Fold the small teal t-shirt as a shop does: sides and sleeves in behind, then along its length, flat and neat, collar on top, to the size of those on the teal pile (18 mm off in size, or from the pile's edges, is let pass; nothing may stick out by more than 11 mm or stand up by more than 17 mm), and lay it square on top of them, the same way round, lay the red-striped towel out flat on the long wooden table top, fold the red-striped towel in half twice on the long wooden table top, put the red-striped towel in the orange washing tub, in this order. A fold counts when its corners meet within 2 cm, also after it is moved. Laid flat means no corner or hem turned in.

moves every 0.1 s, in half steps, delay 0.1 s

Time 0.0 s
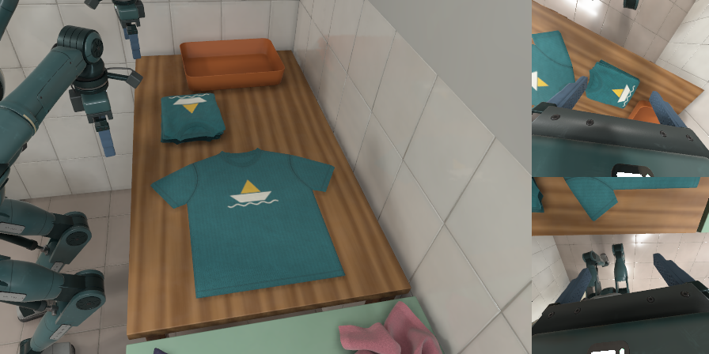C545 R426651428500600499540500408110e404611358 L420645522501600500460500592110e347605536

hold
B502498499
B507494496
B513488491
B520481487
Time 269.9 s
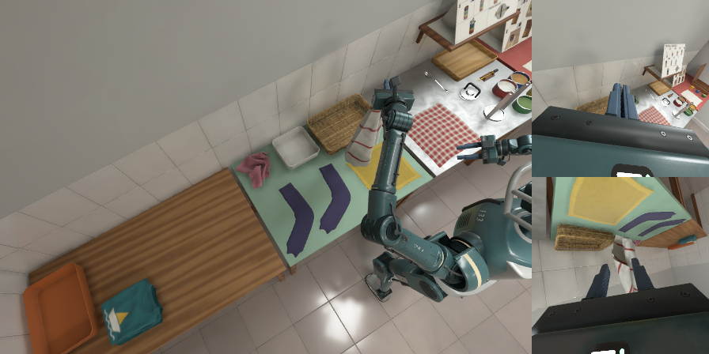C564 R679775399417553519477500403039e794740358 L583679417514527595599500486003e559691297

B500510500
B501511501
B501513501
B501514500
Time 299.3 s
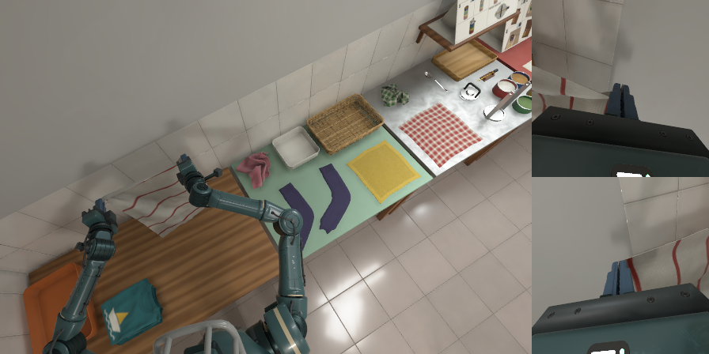C564 R402709374454531583515595473002e495722312 L331709333454531583486405527003e331717221

R490474521 L488470519
R490474519 L488472519
R491474517 L488476519
R491476517 L489476517
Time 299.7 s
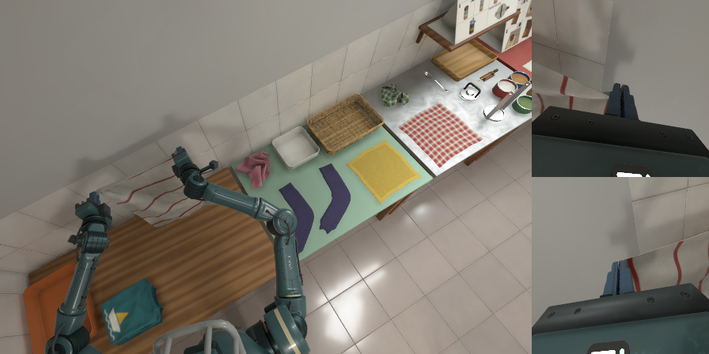C564 R400704378454531583515595473002e490719311 L328703338454531583486405527003e335714225

R491478517 L491478515
R491478515 L491478515
R493478513 L491480515
R493480513 L491482513
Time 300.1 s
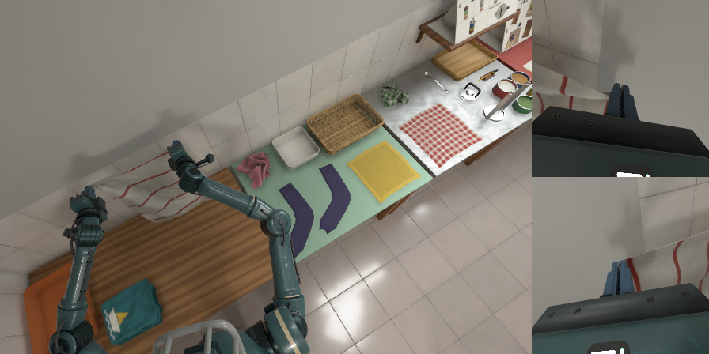C564 R398699382454531583515595473002e485716310 L326699341454531583486405527003e338712228

R495482512 L493484511
R497490508 L496490506
L498496502
R500500500
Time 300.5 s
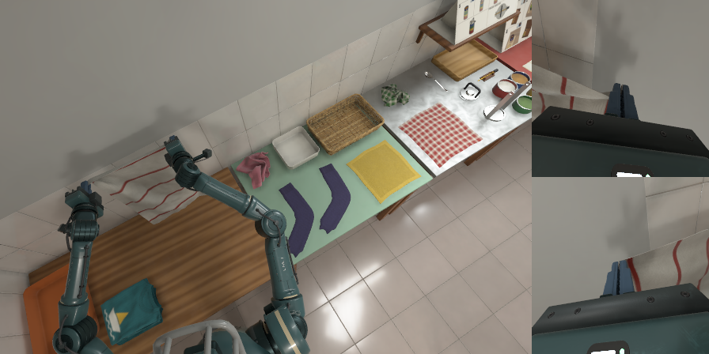C564 R397696384454531583515595473002e481714309 L325696344454531583486405527003e341711230

hold
hold
hold
hold
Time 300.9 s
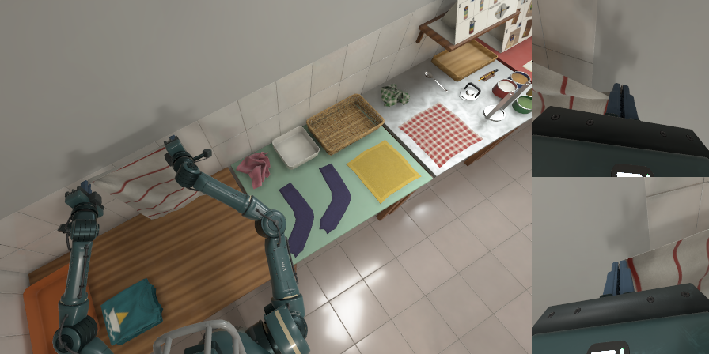C564 R397696384454531583515595473002e481714309 L325696344454531583486405527003e341711230

hold
hold
hold
hold
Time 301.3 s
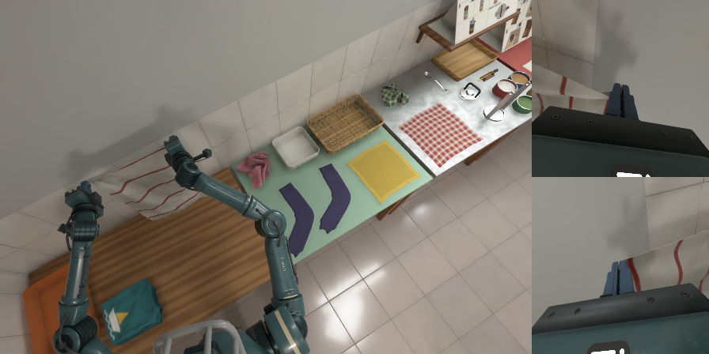C564 R396696384454531583515595473002e481714309 L325696344454531583486405527003e341711230

hold
hold
hold
hold
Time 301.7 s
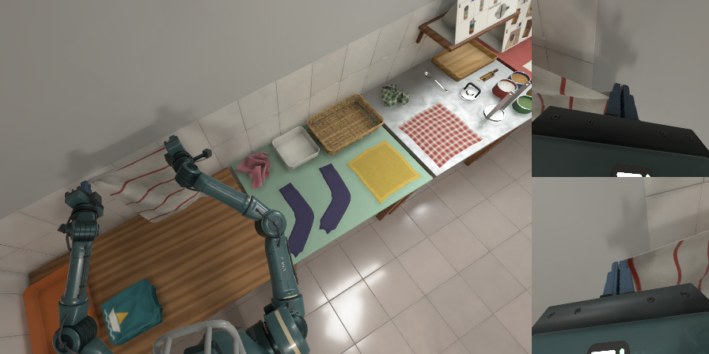C564 R396696384454531583515595473002e481714309 L325696344454531583486405527003e341711230

hold
hold
hold
hold
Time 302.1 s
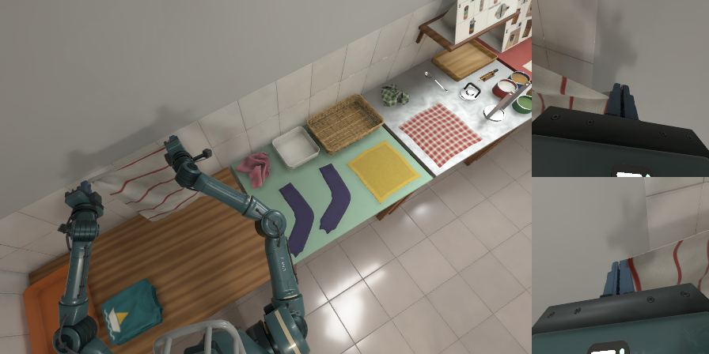C564 R397696384454531583515595473002e481714309 L325696344454531583486405527003e341711230

hold
hold
hold
hold
hold
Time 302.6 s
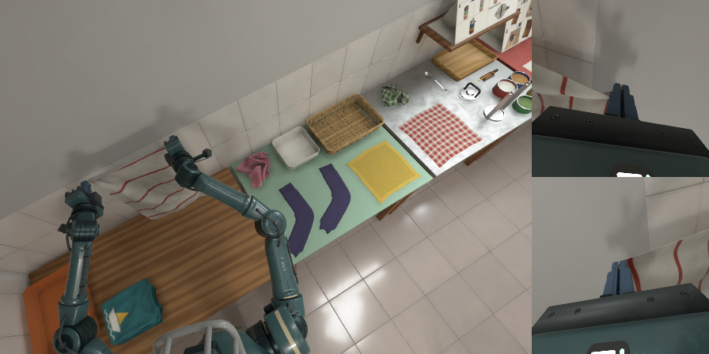C564 R397696384454531583515595473002e481714309 L325696344454531583486405527003e341711230

hold
hold
hold
hold
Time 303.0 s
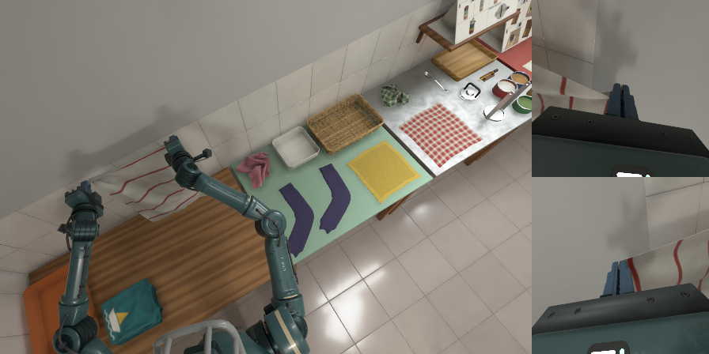C564 R397696384454531583515595473002e481714309 L325696344454531583486405527003e341711230

hold
hold
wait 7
R495504510 L495504508
R491510517502500500500 L491508517
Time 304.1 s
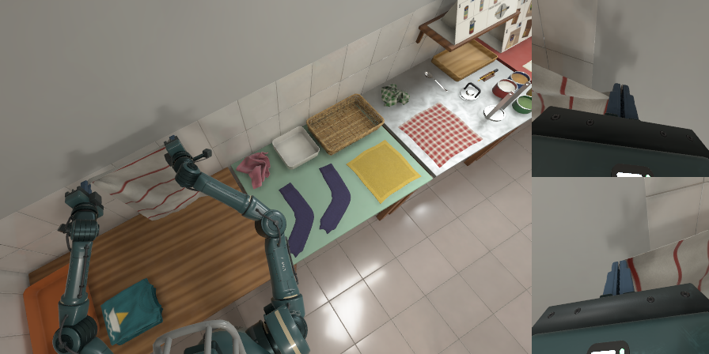C564 R397696384454531583515595473002e481714309 L325696344454531583486405527003e341711230

R488514523 L486514523502498500500
R488514525502500500500 L486514523
R488512523 L486514521
R486514523504498502500 L486514521502500500500
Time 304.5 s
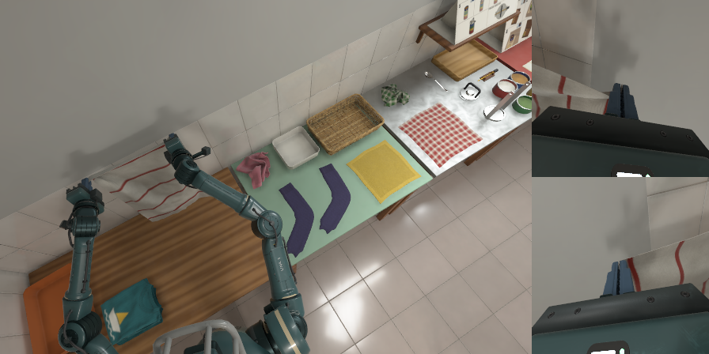C564 R394698388454530583515595473002e478715308 L323698348453530583486405526003e344712234

R488514523 L486516523
R488518525502500500500 L486516525502498502500
R488518523502500500500 L486518523502498502500
R486518523 L486518521
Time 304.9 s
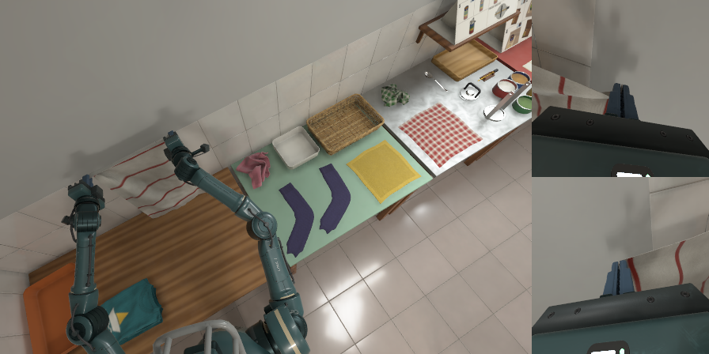C564 R391701393453529583514596475002e473716308 L320701353453529584486404525003e347714237

R488516523502500500500 L486518521502500500500
R488518521 L486518521
R488518521 L486520521
R490518523 L488518523
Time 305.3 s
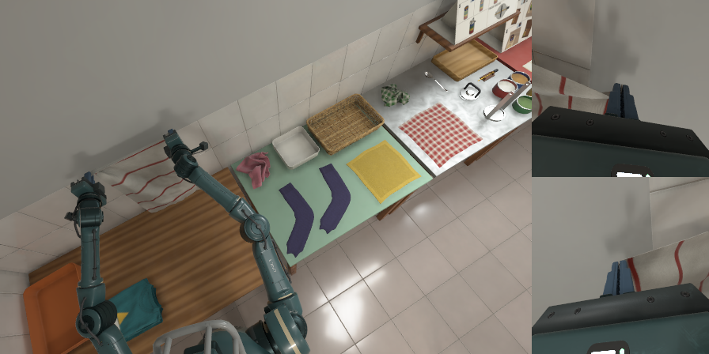C564 R389705398453528583514596476002e467717306 L317705358453528584486404524003e352716241

R490518519 L488516521
R491518517 L491516517
R493520513 L493520511e554500525
R495524510 L493526507e519508508
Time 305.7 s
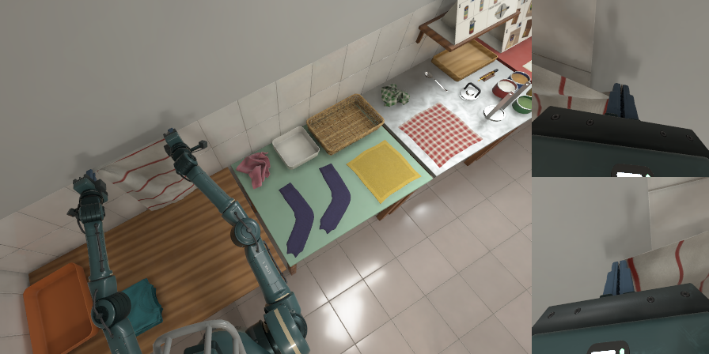C564 R386709402453528583514596476002e459717302 L315709362453528584486404524003e362716248

R498528504 L496528502e468516493
R502532496498500500500 L500532496498500498500
R507534489496500498500 L505534488496500498500
R511536483496500498500 L510536481496500498500
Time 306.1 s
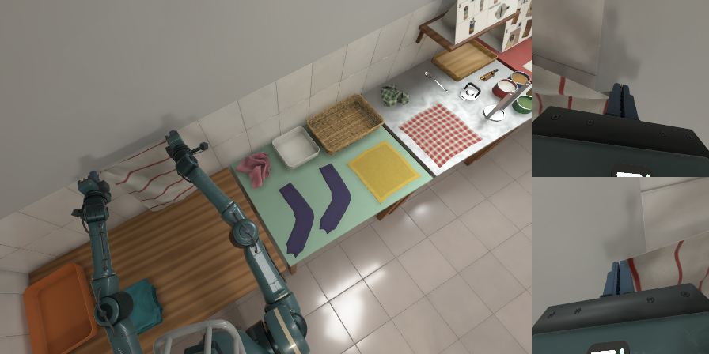C564 R386715403453528583514596475002e460720303 L314715363453528584486404525003e359719247

R516534475496500498500 L514536473494498496500
R519534467494500496500 L517534465492498495500
R523530460492500495500 L524532456492500495500
R528530452492500495500 L528530448492500495500
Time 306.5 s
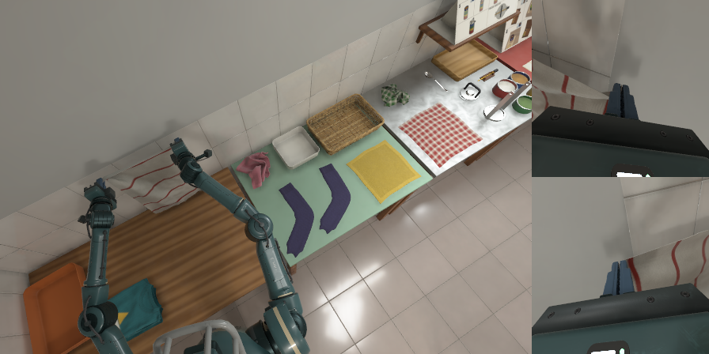C564 R389722398454532583516595472002e472725309 L317722358453533582484405528003e347721240

R528530448492500495500 L529532446492500495500
R530534450490500495500 L529532446492500495500
R528538452490500495500 L528536448490500495500
R528540452490500495500 L526538448490500495500
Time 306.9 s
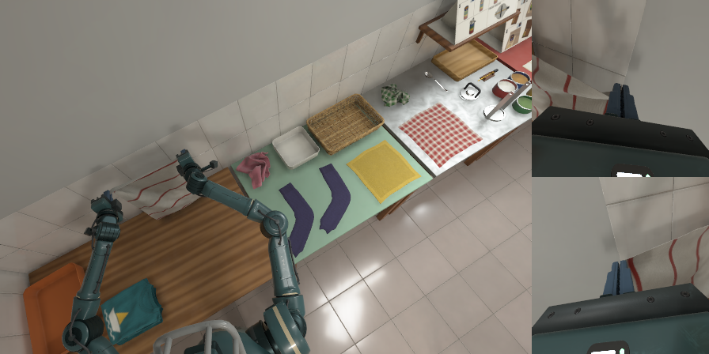C564 R394729388455538581519592467002e484729312 L323729347455538581481408533003e337723230

R528540452492500495500 L526540448490500495500
R528542452492500495500 L526540448492498495500
R528544452491500493500 L528542448492498495500e478506470
R528544452491500493500 L528544450492500495500e480504470
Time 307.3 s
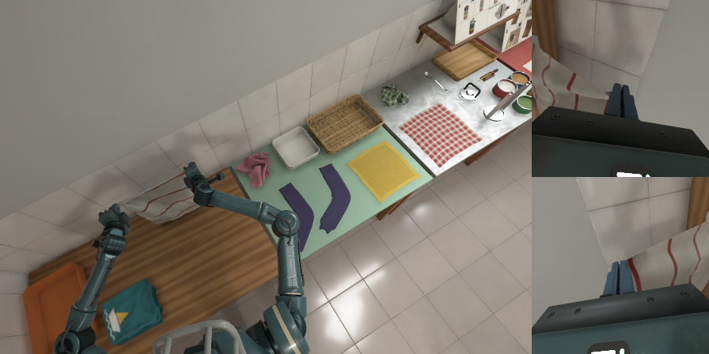C564 R400737377456544578521590462002e494733313 L329737337456544578478410539003e331726223

R528546452492500495500 L528544448492500495500
R526546452494500498500 L528544448492500495500
R528546452494500498500 L526546450
R526546454494500496500 L526546450494498498500
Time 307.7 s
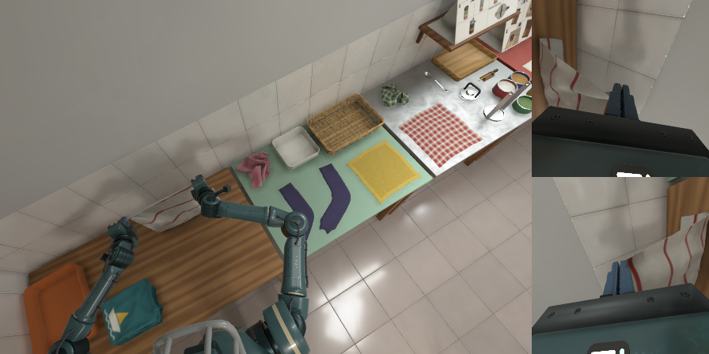C564 R406747367457549576524587457002e502736313 L335746326458550576475413543003e326728217

R526548454494500496500 L526546450494498498500
R526546456494500498500 L526546452494500498500
R526546456494500498500 L526546454494500498500
R526546456 L526546454
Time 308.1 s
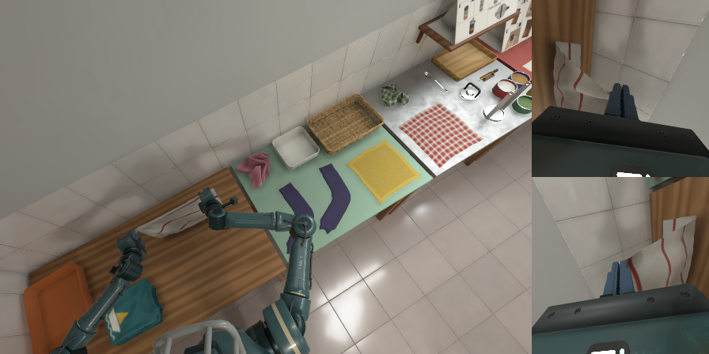C564 R411757357458553574526585454002e508740312 L340756316458553574474415546003e324732211

R526548458496500498500 L524546456496500498500
R524546458496500496500 L524544458494500498500e492510481
R523544460496500496500 L523542460494500498500e493508485
R521542462494500498500 L523542460496500498500
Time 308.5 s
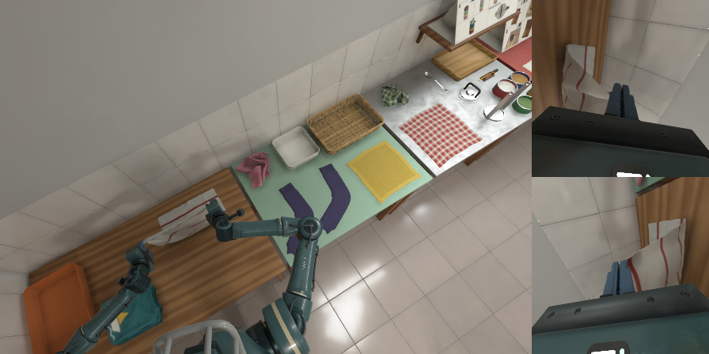C564 R417766348459555572527583452002e514744310 L346766306459556572473417549003e322735207

R521542464 L521542460496498498500
R521542464496500498500 L519542461496498498500
R521540466496500498500 L519538465496500498500
R519538467496500498500 L519538465496500498500
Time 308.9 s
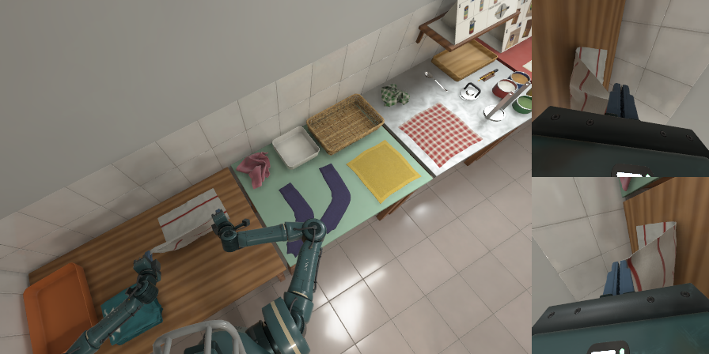C564 R421775340460558571529581450002e518747309 L350775298460558571471419551003e321738205

R517536469496500498500 L517536467496500498500
R516534471 L517534469
R516532473498500498500 L516532473498500500500
R516530473498500498500 L514532473496500500500
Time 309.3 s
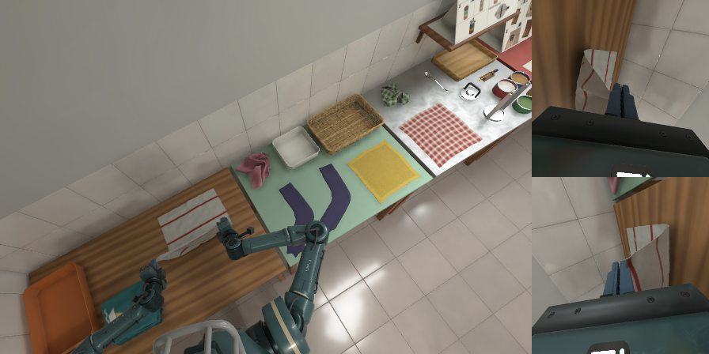C564 R425783333460560570529580448002e521750307 L354782291461560570470420552003e320742202

R511520483498500498500 L510520481
R505510492
hold
hold
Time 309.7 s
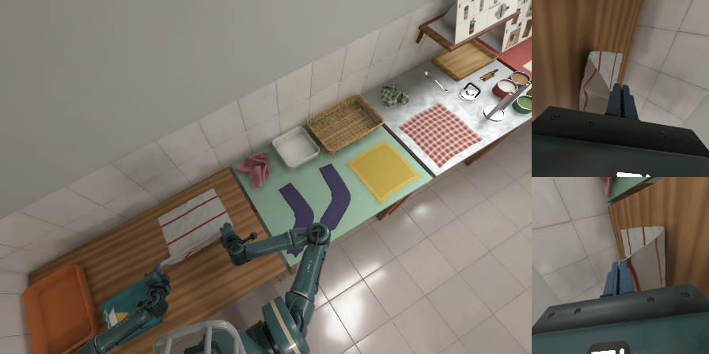C564 R427787329461561569530579447002e522752306 L356787287461561569470421554003e320744202

hold
L500500500
hold
hold
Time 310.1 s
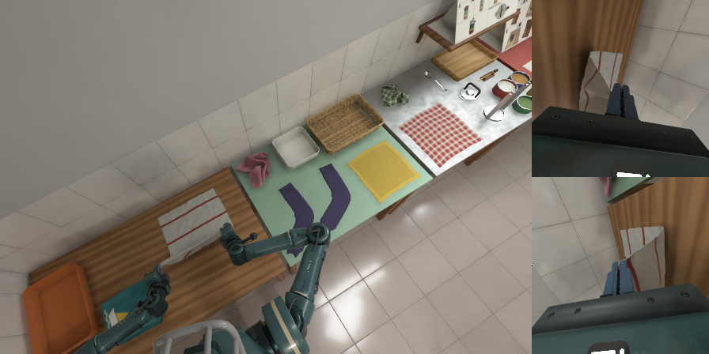C564 R427787329461561569530579447002e522752306 L356787287461561569470421554003e320744202

hold
hold
hold
hold
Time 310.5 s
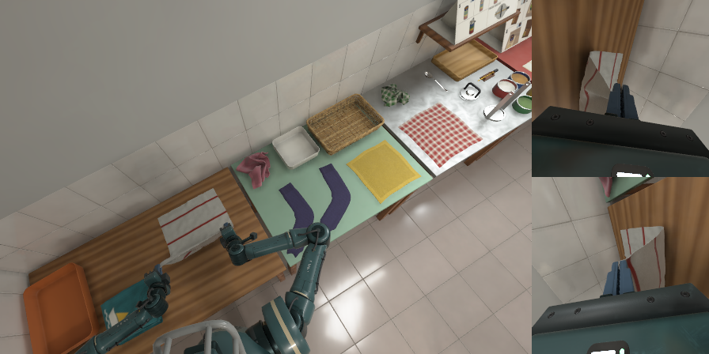C564 R427787329461561569530579447002e522752306 L356787287461562569470421554003e320744202

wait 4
R500498502e500496502 Le498496500
Re500500504 Le498500500
Re500506504 Le498506500
Re500510502 L498498500e498510498
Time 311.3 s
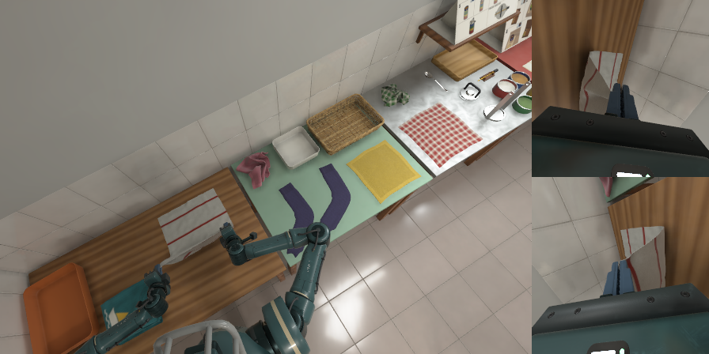C564 R427787329461561569530579447002e522752307 L356787287461561569470421554003e320744202

Re500512502 Le498510498
Re500514502 Le498512498
Re500516502 Le498516500
R500498500e500516504 Le498516500
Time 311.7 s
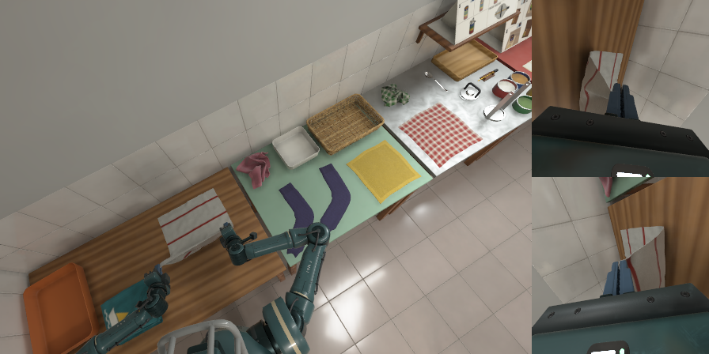C564 R427787329461561569530579447002e522755307 L356787287461562569470421554003e320747202

Re498520504 Le500518500
Re498522504 Le500520500
Re498522504 Le500520500
Re498522504 Le502520498
